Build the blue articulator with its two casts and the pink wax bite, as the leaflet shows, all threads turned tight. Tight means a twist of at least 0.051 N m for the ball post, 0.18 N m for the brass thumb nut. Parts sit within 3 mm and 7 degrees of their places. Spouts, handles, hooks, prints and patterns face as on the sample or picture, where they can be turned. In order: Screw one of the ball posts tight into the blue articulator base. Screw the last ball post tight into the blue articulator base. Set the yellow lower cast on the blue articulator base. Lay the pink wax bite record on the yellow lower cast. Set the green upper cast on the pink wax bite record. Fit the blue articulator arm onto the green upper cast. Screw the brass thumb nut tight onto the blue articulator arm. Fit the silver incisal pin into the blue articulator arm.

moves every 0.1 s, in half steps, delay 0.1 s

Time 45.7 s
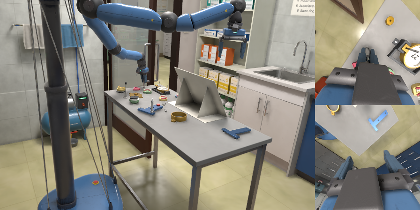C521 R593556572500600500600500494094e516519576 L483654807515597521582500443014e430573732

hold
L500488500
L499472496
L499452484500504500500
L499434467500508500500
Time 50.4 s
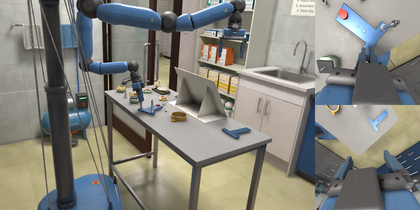C521 R593556572500600500600500494094e516519576 L484649664526596494478500402014e391595685

hold
hold
hold
hold
L498498501501498502500
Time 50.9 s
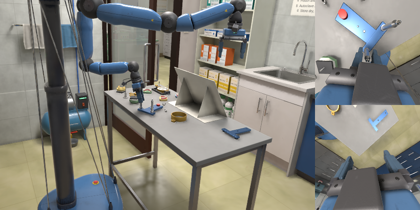C521 R594556572500600500600500494094e516519576 L484649664526596494478500402029e391595685

L498498501502492506500
L498500501503480510500
L500500500501468510500
L500500500501458510500
L498500501499446511500
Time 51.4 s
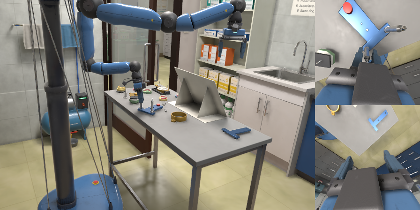C521 R593556572500600500600500494094e516519576 L483649664519598499497500400029e394595684

L498498501499436511500
L496500501497430511500
L498500501495422510500
L498500501494414508500
L498498501493408506500
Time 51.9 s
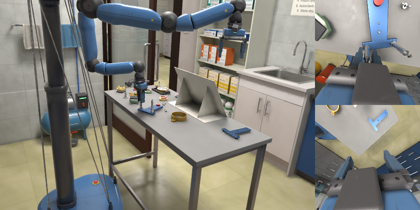C521 R593556572500600500600500494094e516519576 L483649665507600505560500420029e401595682

L498498501491404507500
L499500498491402505500
L500500500492400502500
L498500501494400500500
L498498501498400499500
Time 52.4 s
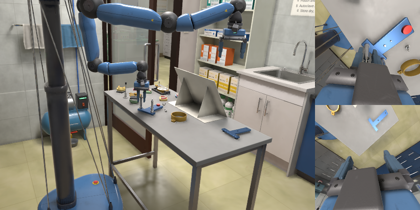C521 R594556572500600500600500494094e516519576 L483649665500600500600500501029e405594682

L499498498500402500500
L499500498500404500500
L500500500500408500500
L500500500500414500500
L500500500500436500471
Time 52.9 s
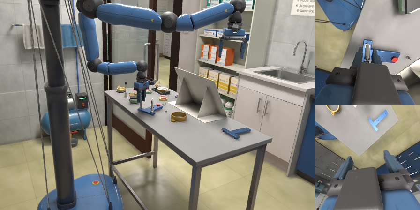C521 R593556572500600500600500494094e516519576 L483649664500600500560500580029e405594682

L500500500500470500500
hold
hold
hold
hold
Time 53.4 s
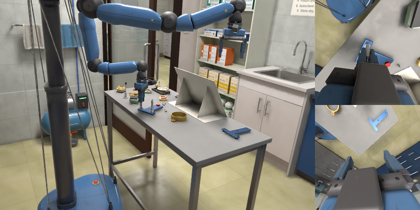C521 R593556572500600500600500494094e516519576 L483649664500600500541500591014e405594682

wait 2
L498500501500534500500
L498502501500572500500
L498502501500594500500
L500502500500606500500
L501502502500612500500
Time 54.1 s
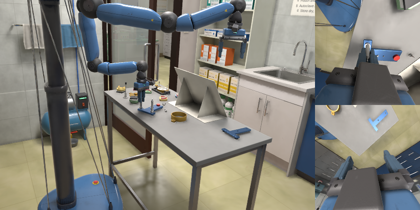C521 R593556571500600500600500494094e516519576 L483649664500600500578500563013e405594682

L501502502500614500500
L501502502500614500500
L503502503500614500500
L503502503500612500500
L505502503500614500500
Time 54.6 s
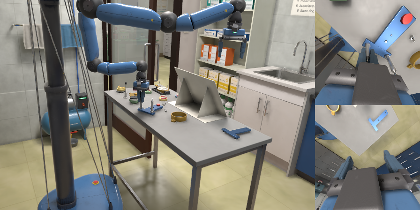C521 R593556571500600500600500494094e516519576 L482649664500600500592500460013e405594682

L505502503500614500500
L504502501500614500500
L506502500500614500500
L506502500500614500500
L506502500500614500500
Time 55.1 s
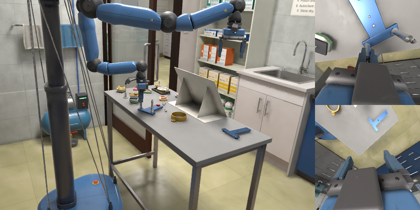C521 R593556572500600500600500494094e516519576 L482649665500600500506500400013e404594682

L506502498500614500500
L506502498500614500500
L505502496500614500500
L505502496500612500500
L505502496500614500500
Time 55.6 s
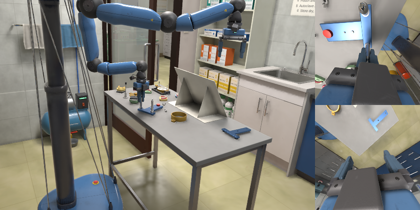C521 R593556572500600500600500494094e516519576 L482649665500600500414500449013e405594682

L503502497500614500500
L503502497500614500500
L503502495500614500500
L501502496500614500500
L501502498500614500500
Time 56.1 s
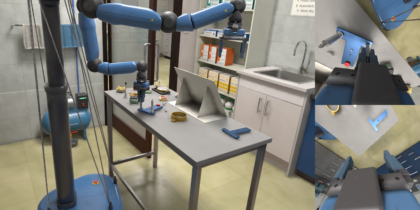C521 R593556572500600500600500494094e516519576 L483649665500600500415500553013e405594682

L501502498500612500500
L499502498500600500500
L499502498500580500510
L500500500500546500508
L500500500500516500500
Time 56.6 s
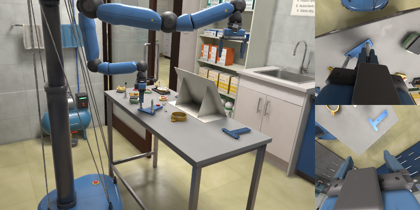C521 R593556572500600500600500494094e516519576 L483649664500600500496500600013e405594682

hold
L498500501500494500500
L498500501500464500500
L500500500500432500500
L500500500500408500500
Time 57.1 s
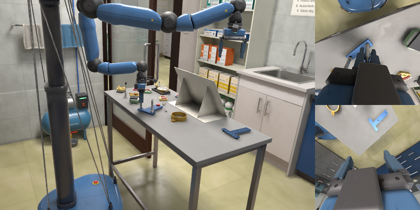C521 R593556572500600500600500494094e516519576 L483650665500600500498500600021e405594682

L500498500500394500500
L500498500500388500500
L500500500500386500500
L500500500500386500500
L500500500500388500500
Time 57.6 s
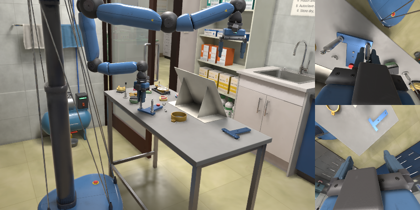C521 R593556572500600500600500494094e516519576 L483649665500600500417500556021e405594682

L500498500500388500500
L498498501500386500500
L498500499500386500500
L499500498500386500500
L500500500500386500500
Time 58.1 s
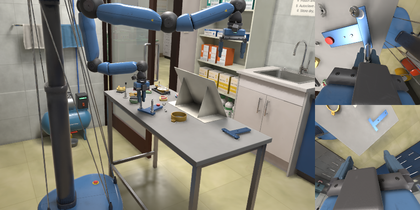C521 R593556572500600500600500494094e516519576 L483649664500600500418500443021e405594682

L500500500500386500500
L498500501500386500500
L500498500500386500500
L500498500500388500500
L500498500500388500500
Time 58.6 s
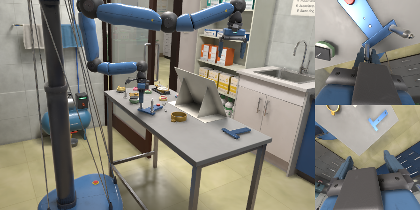C521 R593556572500600500600500494094e516519576 L483649664500600500513500401021e405594682

L498500501500386500500
L500500500500386500500
L500500500500386500500
L500498500500386500500
L498498501500388500500
